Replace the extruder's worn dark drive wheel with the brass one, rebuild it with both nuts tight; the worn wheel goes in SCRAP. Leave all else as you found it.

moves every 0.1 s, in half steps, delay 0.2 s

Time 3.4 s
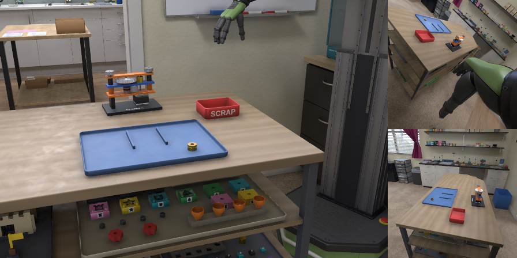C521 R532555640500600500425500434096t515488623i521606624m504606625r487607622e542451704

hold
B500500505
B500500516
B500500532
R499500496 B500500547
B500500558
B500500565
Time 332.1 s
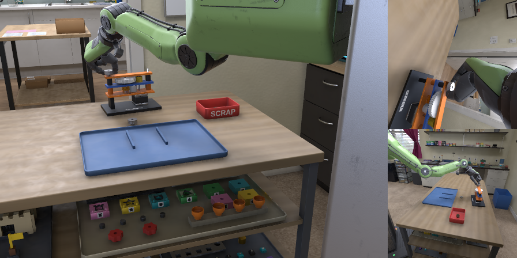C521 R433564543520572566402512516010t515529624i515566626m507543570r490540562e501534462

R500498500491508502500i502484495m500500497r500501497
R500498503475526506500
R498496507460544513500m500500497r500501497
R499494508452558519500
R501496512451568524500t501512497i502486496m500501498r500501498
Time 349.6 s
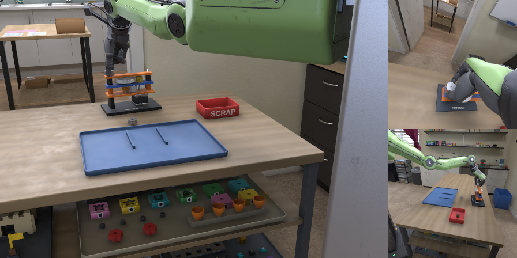C521 R433564544468594492509512599011t515529624i515565625m507545563r490542556e498524469

R508502494508528537500t501505499i501496499
R503502498t500499500i500501500r500499500
R494500502497486482500t499498500i499502500r500499500
R489496506491462454500t499497500i499503500
R485494506493440440500t500497500i500504500
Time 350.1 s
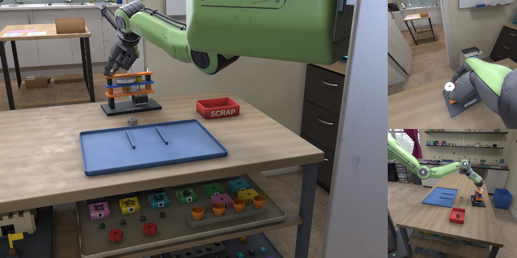C521 R434564543446584505527512596013t515527624i516566625m507545563r490542556e507535465

R486496505497422440500t500497500i500502500
R488496501505410444500t500497500i500501500m500499503r500499503
R490496497514402449500i500501500m500499507r500499505
R494500492524398452500m500498507r500499507
R494502489532400456500t500503500i500498500m499500508r500499508
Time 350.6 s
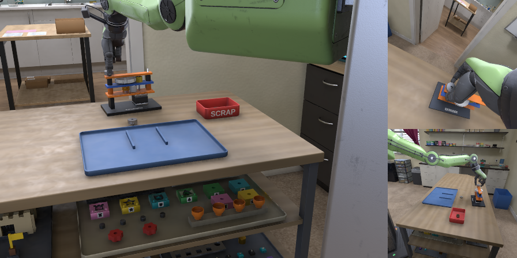C521 R433564544506599490457512590019t515523624i515570625m507544566r490541559e490510472

R496504488541408462500t500506500i500496500
R498504487548416467500r500500503
R502506486552426473500t500505500i500496500
R503506488554436479500t500502499i500497499
R503504490540456487500t501506498i501492498m500500499r500500498
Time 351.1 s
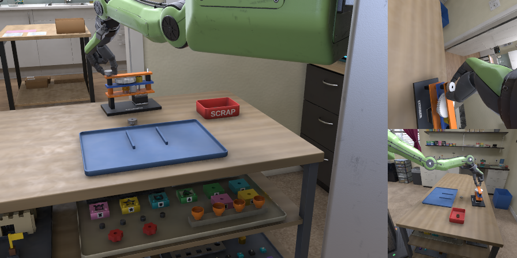C521 R433564543528587539409512539013t515528624i515568625m506544573r490540566e493522467

R502502496518480494500t501511497i502487497m500500497r500500497
R503502500506494498500t501511497i502486497r500500497
Rt501512497i502486496m500500497r500500497
R502500499m500500497r500500497
Rm500500497r500500497
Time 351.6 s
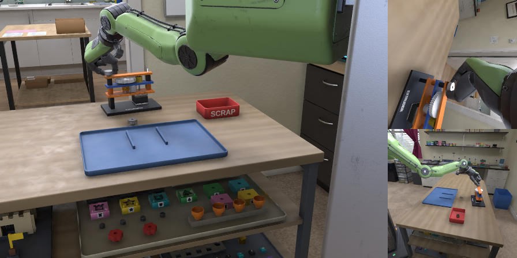C521 R433564542520572566402512516010t515530624i515566625m506544570r490540563e501535461

Rm500500497r500500497
R500498503485514504500
R498498507466534508500m500500497r500501497
R498496511455550514500
R500496513453562520500m500500497
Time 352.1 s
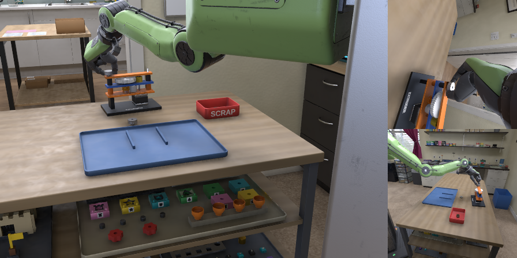C521 R433564543525580554404512526010t515530624i516566625m506544566r490541559e497530464

R502496513455570526500m500501498r500501499
R504498512458578531500
R506498511464584535500
R509500508472588539500r499501499
R509500506478590541500
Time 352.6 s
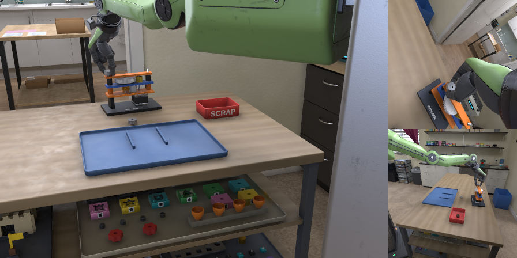C521 R433564543521598504432512573011t515530624i516566625m506545563r490542557e489512470

R511502504485590544500
R511502502493584548500
R512502496500574550500
R511504494504562552500t501515496i501489498
R511506494507548550500t501513497i501490498
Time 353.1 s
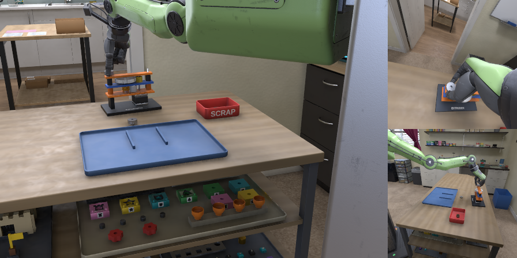C521 R433564544474596490502511599011t515529624i516565625m506545563r489543556e495519470

R506504495508530537500t500506499i500496499
R503502498503512518500t500499500i500500499
R496500501498490487500t500498500i500502500
R489498506492464456500t500497500i500503500
R485494506493440440500t500497500i500504500
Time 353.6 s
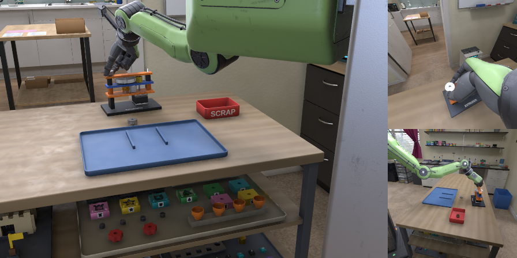C521 R434564544448585504526512596014t515526625i516566625m506545563r489543556e506533466

R486496505497424440500i500502500
R490496500504412445500t500497500m500499502r500499502
R490496497512402449500i500501501m500499506r500499505
R492500493522400453500m500498507
R493500490532400456500t500503500i499500500m500500509r501498508
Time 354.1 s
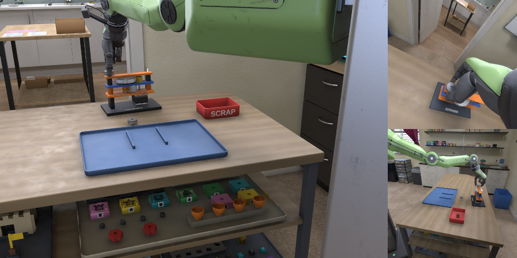C521 R433564544499599487468512594019t515523625i516569625m506544564r489542557e492514472

R496504488540408460500t500506500i499494500
R499504488545416466500t500506500
R502506486550426473500t500505500i500494500
R505506486554434479500t500503499i501496499
R504506489544452485500t501508498i502491497m500500498r500501498
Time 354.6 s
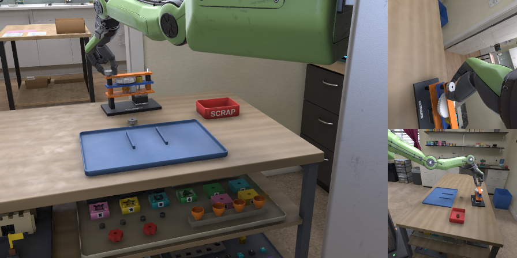C521 R433564543528586543408512536013t515528625i515567626m506544574r490540566e495525466

R502504493522476493500t501512496i503485495m500500497r500500497
R500500500498502501500i502484495
R499496506473528508500t501512497i502484496m500500497r500500497
R499494508457548512500m500500497r500500497
R500494510452560519500m500500497
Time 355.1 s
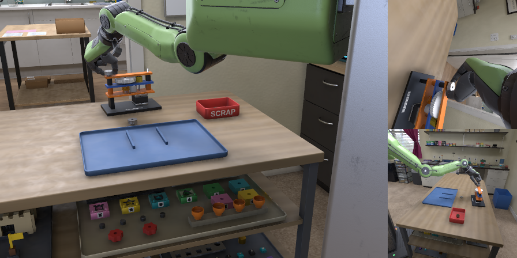C521 R433564543524579556404512525010t515530624i515566625m506544571r490540562e498531463

R501496512454570525500m500500497r500500497
R504496512456578531500
R506496511461584534500t501511497i502488497m500500497r500501497
R508498507469588538500t501510497i502489497m500500497
R509500506478590541500t500508498i501491498m500500497
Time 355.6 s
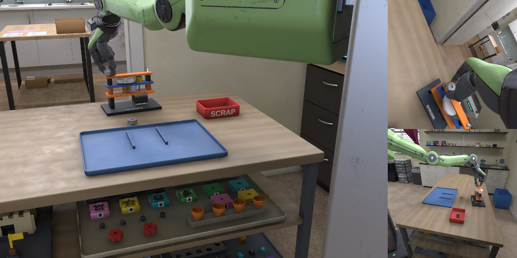C521 R433564543522597506431512571010t515530624i515566626m507544567r490540559e490513470

R510500503485588544500t501505498i501494498m500501498r500501499
R510500500492584546500i500494498
R510502497497576550500t502507498r500501500
R511502494503564550500t502508499m500500501
R510504493508550551500t503510498i501493498
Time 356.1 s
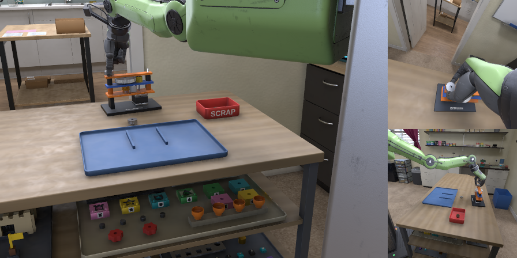C521 R433564544470595491505511599012t514528624i515565625m507545563r490542556e498523469

R506502495508534541500t501505499i500497499m500500501
R503502498504516522500t500499500i500500501m500500499
R494500502498494494500t500498500i500502500m500500499
R489496506491470462500t500497500i500503500
R486496505491446442500t500496500i500504500
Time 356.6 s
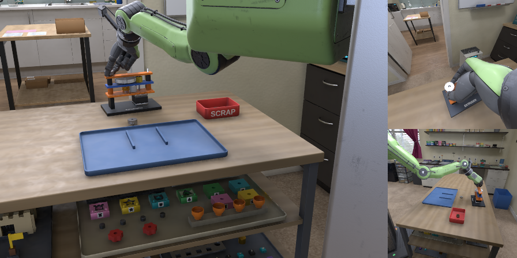C521 R434564543445583506528512595013t514527624i515565625m507545564r490542557e507535465

R486496505494426439500i500503500
R490496503502414443500i500502500m500500503r500499502
R492496499512404449500t501499500i500502500m500500506r500499505
R494500492521400452500t501499500m500500506r500499505
R493500490531400454500m500500506r500499506
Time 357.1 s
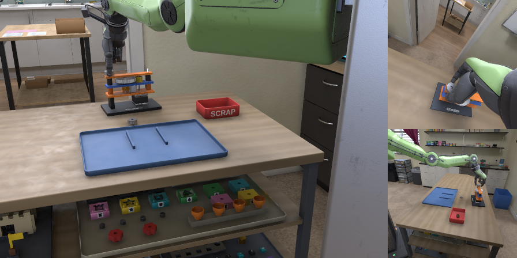C521 R433564544497599486471512595019t514523624i515570625m507544565r490542558e492514472

R494502489539406458500t501505500i500496500m500499506r500499505
R499504488545416466500
R502506486548424471500i500495500
R503506488552432476500t500504500i500498500
R503506490548446484500t500501499i500497499
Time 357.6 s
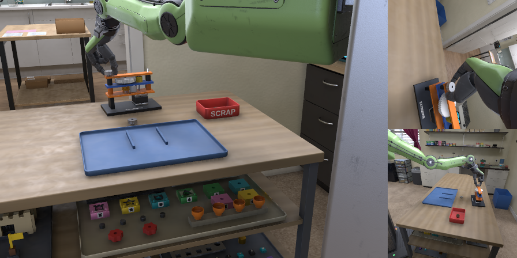C521 R433564543528589535411511544014t515527624i515568625m507543574r490540566e492520468

R502504493527472492500t500505498i501492498m500500498r500500498
R502502499510490497500t501510497i502487497m500500497r500500497
R500500500t501510497i503486496m500500497
Rt500509498i502488497m500500497r500500497
Rt500508498i501490497m500500497r500500497
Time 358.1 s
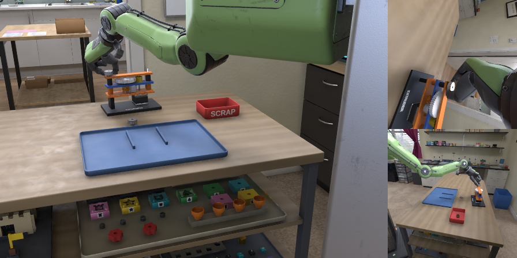C521 R433564543520572566402512516010t516530623i515567625m507543572r490540563e501535462

Rt500509498m500500497
R502498499491508502500t500508498m500500497r500500497
R500498503475526506500t500507499i501491498m500500497
R498496507460544513500t501507498i502489497m500500497r500501497
R497496510453556518500t502509498i502488497m500500497
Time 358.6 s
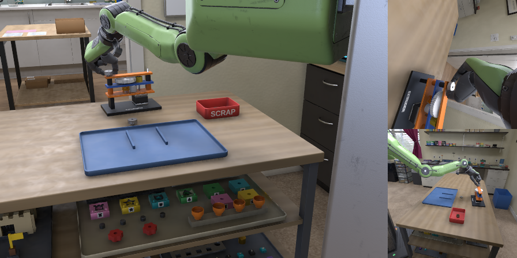C521 R433565543522576561403512520010t515531623i515567625m507543567r490540559e500534462

R500496513452566523500t502508498i502490498
R504496512456576528500t502507498i501492498m500501498r499501499
R506498511461582534500t501504499i500497499
R506498508469588538500t501504499i500495499r500501500
R508498507476590541500t501504499i500496499m500500501
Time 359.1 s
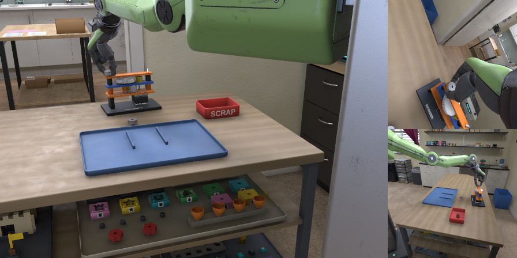C521 R433564543524597508428512569011t515530624i515566625m507544564r490542557e490514470

R511500504484588542500
R510502500491586544500i501496500r500500501
R510502497497578550500t502507499
R512502496503566550500t502508498i501494499r499500500
R511504494506552551500t503510498i501493498m500501499r500501499
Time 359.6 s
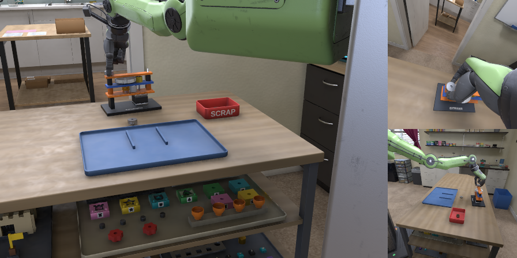C521 R433564544472596490503511599012t515528624i515566625m507544564r490542558e497522470

R506504495508538544500t501506499i500496499m500500499r500500499
R503502498506520528500t500501500i500500501m500499500r501500500
R496500501501500502500t500498500i500502500m500499501
R491498504493474468500t500497500i500503500r500500501
R488498507491450444500t501496500i500505500
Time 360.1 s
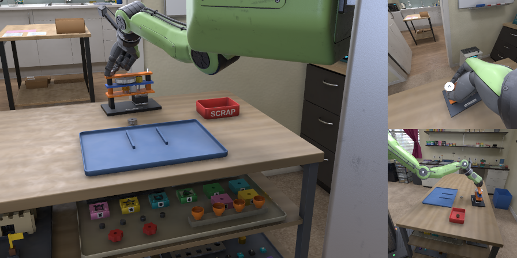C521 R434564543445583505527512596013t514527624i515566626m507544564r490543557e507534465

R485496506494430439500
R488496501501416442500m500500501r500499501
R492496499509404446500t500498500m500500505r500498504
R494498495518400451500m500500506r500498506
R493500490528400454500m499500506r500499506
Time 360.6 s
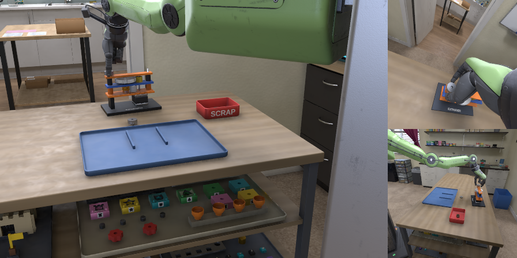C521 R433564544494599486475512596019t515524624i515571626m507544565r490542558e493516471

R494504489538404457500t500505500i499495500m499500506r500500505
R499504488545412464500t500505500
R500506487550420470500i500494500r500500501
R502506486554430475500t500504500i500498499
R503506488550444483500t500501500i500496499
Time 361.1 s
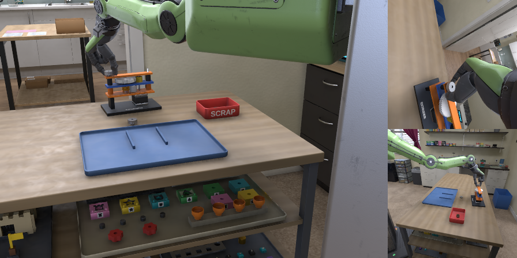C521 R433564543528590533412511546014t515527624i515568626m506543574r490541566e492519468

R504504492530468490500t500504499i501491498m500500498r500500499
R502500499506494498500t501509497i502486496m500500497r500500497
R499498506479522506500t501512496i503483495m500500497
R499496508461542512500t501511497m500500497r500500497
R499494508452556516500t501512497m500500497r500500497
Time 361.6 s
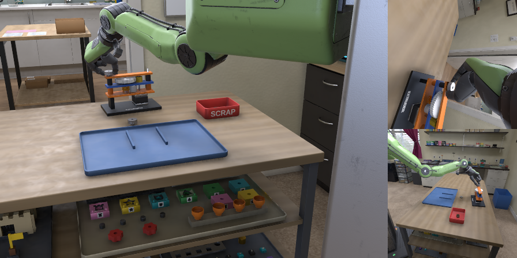C521 R433565543522575562403512519011t515530624i515567625m506544572r490541564e500534462

R500494510450568523500i502485496m500500497
R504496512454578529500m500500497r500500497
R506496511460584533500
R509496508468586537500i502486497m500500497r500501497
R509498506474590539500
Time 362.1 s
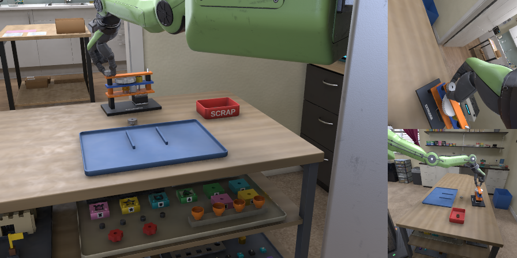C521 R433564543521598504432512573011t514529624i515565625m506544567r490541559e489511471

R511500504482590543500t503512497i502487497m500500497r500501498
R511500502489586546500t502508498i500492498m500500497r500501498
R512502496496580548500t503506499i500495499m500501498r500501499
R511504494501570552500
R511504494506556551500t502507498m500501501
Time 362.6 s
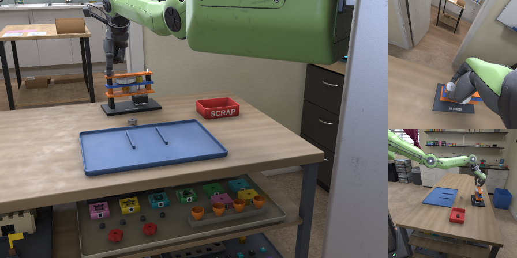C521 R433564544474596490502511599011t515528624i515565626m506544563r490542556e497522470

R508504494508538544500t501505499i500496499m500500501
R505502496506520528500t500501500i500499500m500499500
R499500498501502504500t500499500i500501500
R492498503493478470500t500498500i500502500m500500499
R488496507490452447500t500497500i500504500
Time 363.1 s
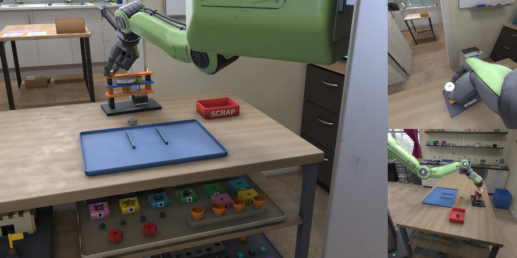C521 R434564543445583505527512596013t516527624i515566626m506544563r490543556e507534465

R485496506494432439500t500495500i500506500m500500501r500499501
R488496504501416442500m500499506r500498505
R492494499510406447500t500498500i500502500r500498506
R492498493518400451500m500500506r500499506
R493500490528400454500m500500506r500500505
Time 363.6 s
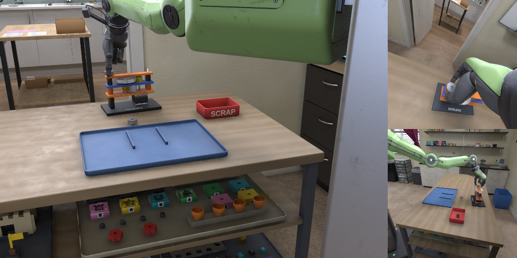C521 R433564544493599487476512596021t516522624i515572626m506543566r490541559e493516471

R494502489536402458500t500506500i500493499m500500505r500500504
R499506488542412463500t500505500
R500504487549420468500t500505500i500494500
R503504488554428475500t500504500i499500500
R503506488551442482500t499502499i500497499
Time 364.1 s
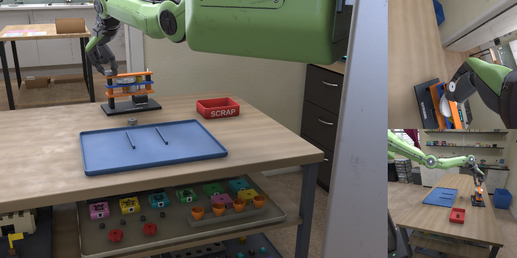C521 R433564543528588538410511541014t516527624i515568626m506543574r490540566e494524466

R503504490532466489500t500505499i501492498m500500499r500500498
R502502496512488496500t500510497i502486496m500500497r500500497
R500500500503498500500t501511497i503485496
R501500502500500500500t501512497i502485496m500500497r500500497
R502500499m500500497r500500497
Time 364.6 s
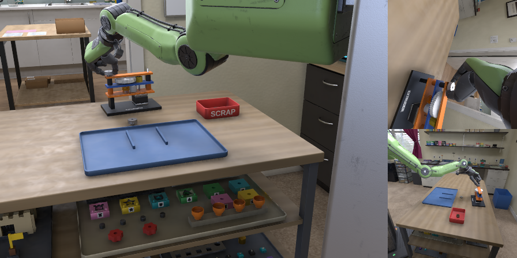C521 R433565542520573566402512516010t515530624i515567625m506543571r490540564e501535461

Rm500500497
R500500500496504501500t500511497m500500497r500500497
R498498504479520506500
R499498508463540510500m500500497r500501497
R498496511453554518500
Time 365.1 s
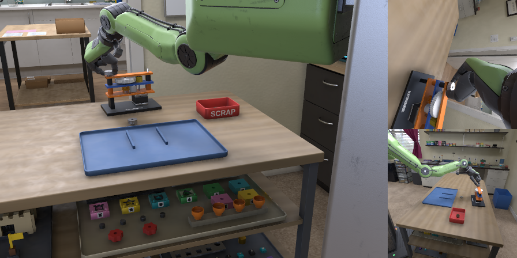C521 R433565542522575563403512519009t515531624i515567625m507543567r490540560e500534462

R500496513451566522500m500500497r500501498
R502498513454574529500
R504498512460580533500
R507500510468586537500m500501499r500501499
R509500508474590539500
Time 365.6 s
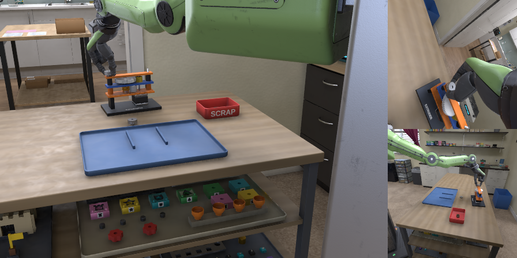C521 R433564543524596510426512567010t515530624i515566625m507543564r490542557e490515470

R511500504481590542500t502513496m500501499r500501499
R511502502489588546500
R512504499496580548500
R512504496500570550500
R511504494506556551500
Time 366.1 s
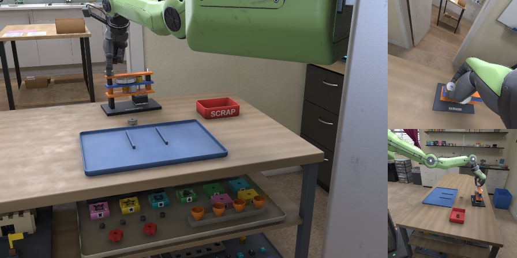C521 R433564544475596489501511599011t515529624i515565625m507545562r490543556e496522470

R509506496508540547500t501510497i501492498
R506504495506522531500t500503499i500498499
R502502499502504506500t500499500i500501500
R492498503495480474500t500498500i500502500
R486496505492456449500t500498500i500504500
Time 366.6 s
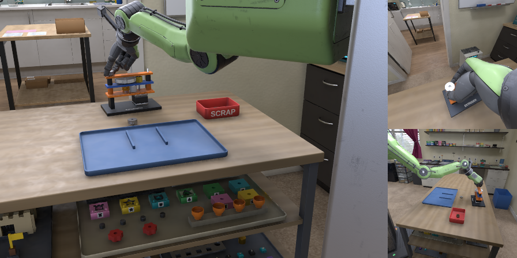C521 R434565543444583506528512595012t516528624i515565625m507545562r490543556e507535465

R484496505494434439500t500497500i500505500
R488496504500418440500i500503500
R490496500509408446500t500497500m500499504r500499504
R491496494516400451500i500501501m500498507r500497506
R493500490527398452500m500499509r500498508
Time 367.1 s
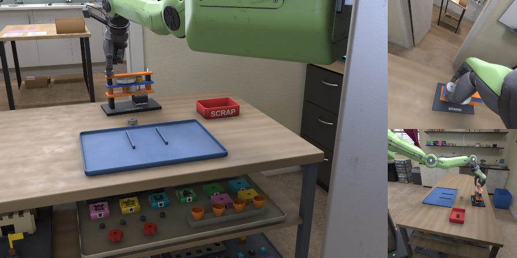C521 R433564544492599486478512597019t516524624i515570625m507545563r490543556e494517471

R493502490536402458500t499505500i500496500m500500508r500499507
R497506490542410463500i500494500
R500504487549418468500t500505500i500494500
R504506485554428475500t500504500i500495500
R503506488551440482500t501503499i501495498
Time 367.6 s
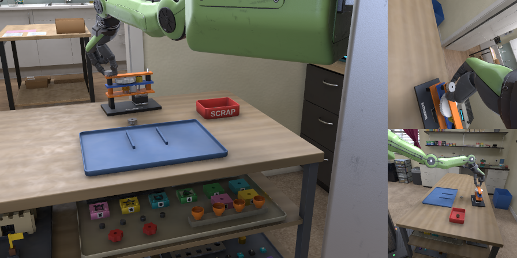C521 R433564543528589537410512542013t515527624i515568626m507543574r490540566e493523467

R504504492534464489500t501507498i502490497m500500498r500500498
Rt501512496i502485495m500500497r500500497
R500498503485516504500i502485496
R498496507463538510500i502485496m500500497r500500497
R497494510452554516500m500500497r500500497
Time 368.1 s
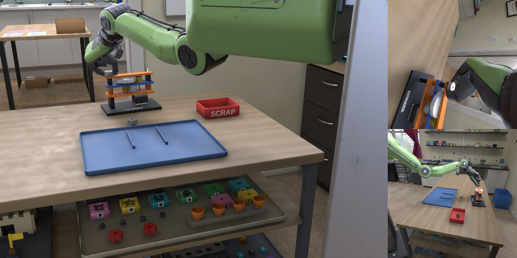C521 R433565543521574564402512518010t515531623i515567625m507543572r490540564e501534462

R501494512451566522500t501509498i502488497m500500497
R504494512455574526500t501511497i502487496m500500497r500500497
R506496511460580533500t501512497m500500497
R507498510466586538500m500500497r500501497
R508498507473590540500m500500497
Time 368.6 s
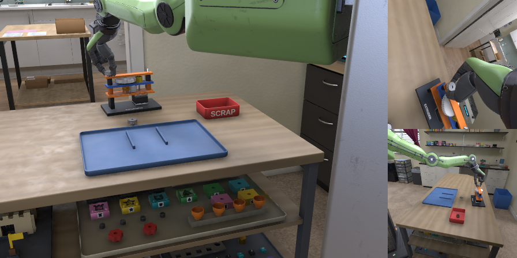C521 R433565543523597506430512571010t515529624i515566625m507543567r490540559e489512471

R511498504481590542500t501511497i502489497r500501498
R511500502488586544500t500506499i501494499m500501498r500501499
R512500499496580548500t500505499i500496499
R512502496500572550500t501506498i501495499m499501500
R511504494504558552500r500500501
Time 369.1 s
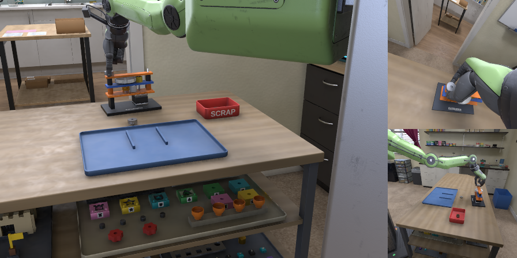C521 R433564544481597487493512599012t515528624i515565625m507544563r490542556e493517471

R508504494509542548500t501506499m500500501
R505502496507524532500t501502500i500499500m501500500r500501500
R500500500502506509500t500499500i499501500r500500499
R492498503495482476500t500498500i499503500
R488496507490458450500t500497500i499504500
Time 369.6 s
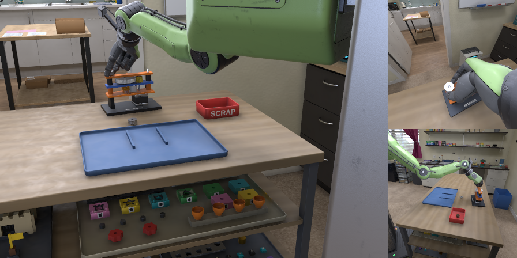C521 R434565543445583506528512595013t514527624i516565625m507545564r490543557e507535465

R485496506493436440500t501497500i500505500
R487496502498420441500t501497500i500502500
R492496499509408446500i500501500m500499503r500499503
R492496496517400450500i500501500m499499506r500499505
R494500492525398454500t500499500m499499507r500499505
